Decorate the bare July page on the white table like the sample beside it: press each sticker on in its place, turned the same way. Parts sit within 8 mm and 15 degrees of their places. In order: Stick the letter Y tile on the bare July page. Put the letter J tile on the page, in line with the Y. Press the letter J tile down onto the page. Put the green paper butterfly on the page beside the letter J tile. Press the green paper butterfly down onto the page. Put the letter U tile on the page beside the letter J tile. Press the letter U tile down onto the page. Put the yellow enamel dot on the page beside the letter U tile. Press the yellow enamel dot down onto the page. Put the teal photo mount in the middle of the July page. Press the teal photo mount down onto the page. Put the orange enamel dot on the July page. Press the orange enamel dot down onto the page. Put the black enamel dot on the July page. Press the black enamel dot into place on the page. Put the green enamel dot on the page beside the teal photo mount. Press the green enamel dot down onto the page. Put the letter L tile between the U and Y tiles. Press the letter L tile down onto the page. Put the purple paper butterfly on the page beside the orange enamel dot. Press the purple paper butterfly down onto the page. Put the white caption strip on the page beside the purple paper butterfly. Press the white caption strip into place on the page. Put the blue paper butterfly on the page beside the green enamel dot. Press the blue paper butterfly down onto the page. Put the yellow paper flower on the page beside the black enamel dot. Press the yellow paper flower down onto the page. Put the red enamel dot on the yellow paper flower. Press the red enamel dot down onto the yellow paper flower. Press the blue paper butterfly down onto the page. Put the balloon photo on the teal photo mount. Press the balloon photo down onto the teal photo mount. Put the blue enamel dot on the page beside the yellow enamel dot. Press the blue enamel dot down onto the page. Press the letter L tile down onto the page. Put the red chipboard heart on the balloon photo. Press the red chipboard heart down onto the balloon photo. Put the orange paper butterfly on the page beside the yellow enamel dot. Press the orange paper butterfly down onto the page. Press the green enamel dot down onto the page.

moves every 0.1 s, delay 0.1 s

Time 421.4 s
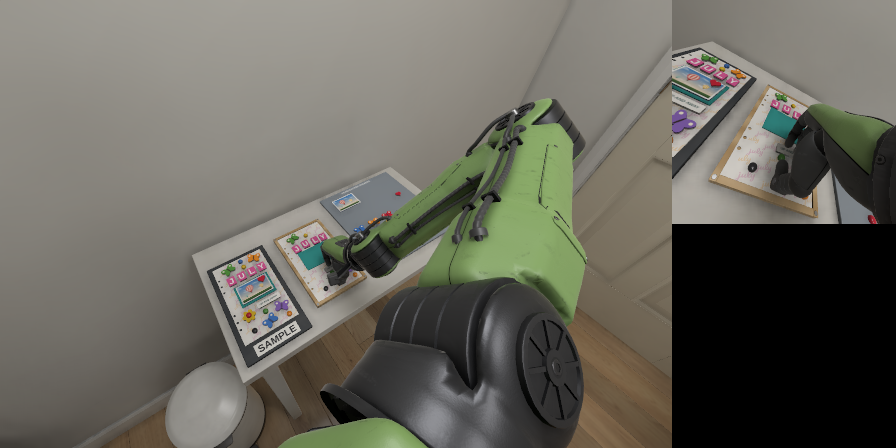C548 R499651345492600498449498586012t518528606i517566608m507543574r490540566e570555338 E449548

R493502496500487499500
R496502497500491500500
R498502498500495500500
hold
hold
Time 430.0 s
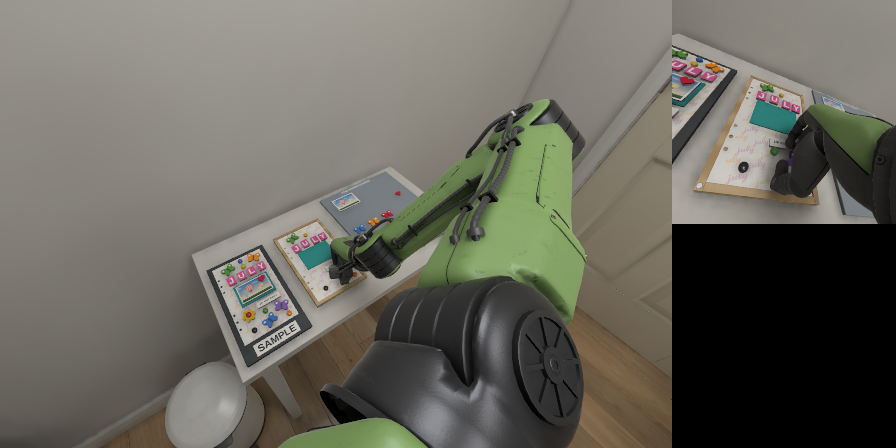C548 R503653348487599496469500595012t518528606i517566607m507543574r490540566e570556338 E449548

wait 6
R500502500i500499501
hold
hold
hold
R500501499i500500502
R500500499
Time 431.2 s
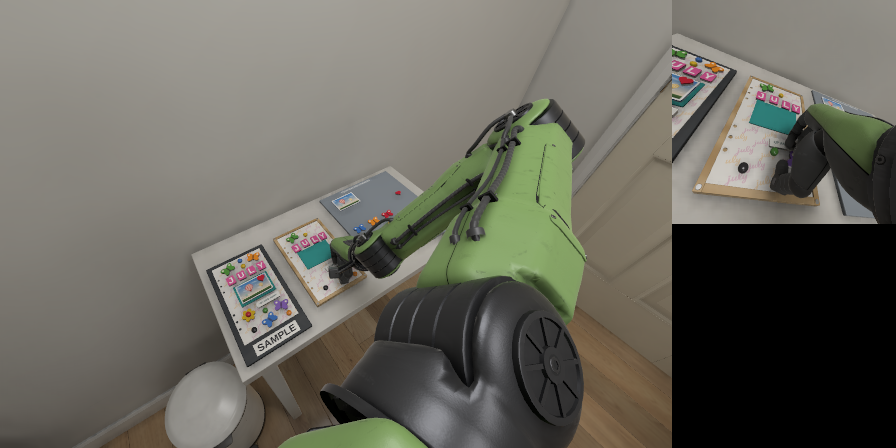C548 R503653348487599496470500595012t518528606i518565607m507543574r490540566e570556338 E449548

hold
Ri500501501
hold
hold
hold
R500500500
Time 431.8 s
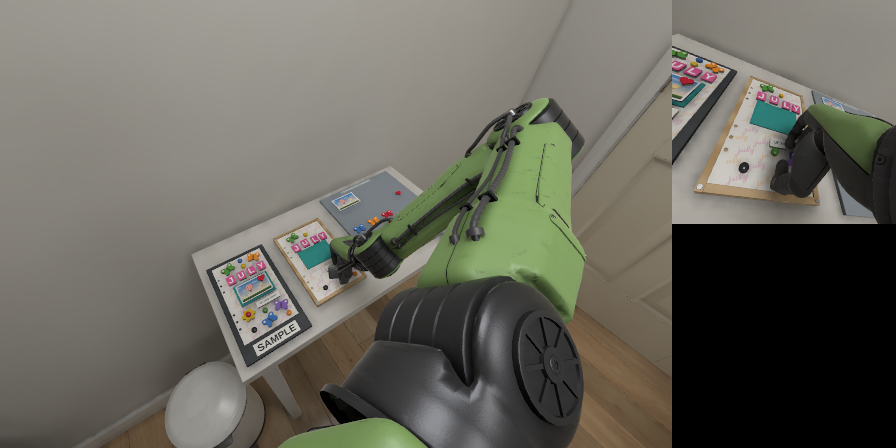C548 R503653348487599496470500595012t518528606i518566608m507543574r490540566e570555338 E449548

R500500501
R499500502
Ri499502501
R499500501
R499500501
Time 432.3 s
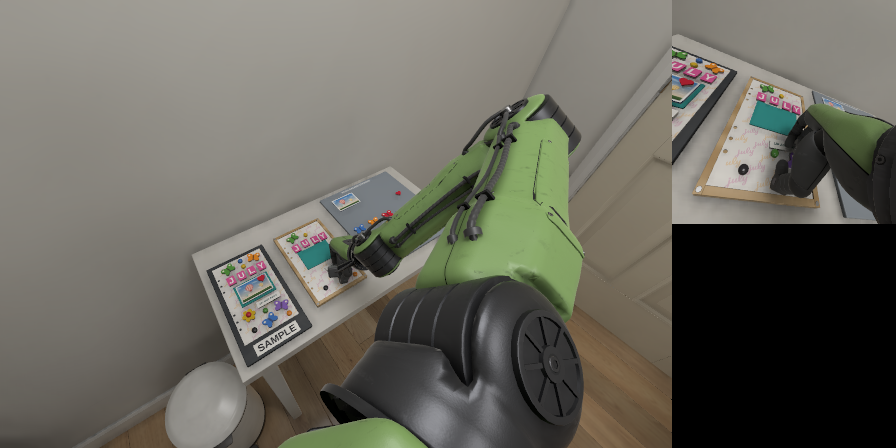C548 R502653348487599496469500595012t518528606i517566608m507543574r490540566e569554339 E449548

hold
hold
hold
R500498500
R500492500e498490501
R500483500i500500499e498482501
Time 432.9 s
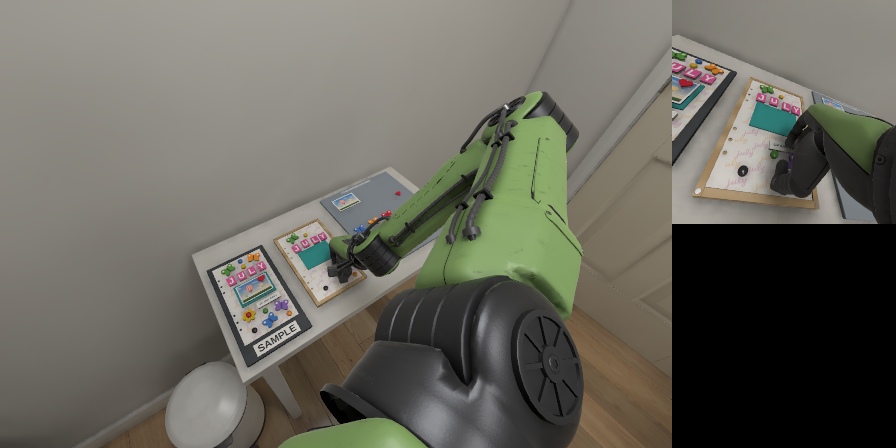C548 R502653348487599496469500595013t518528606i517567609m507543574r490540566e568554339 E449548

R500476500i500499499e499478500
R500474500e500477500
R501475500e500478500
R501480500499500500500e500478500
R501488501e500486500
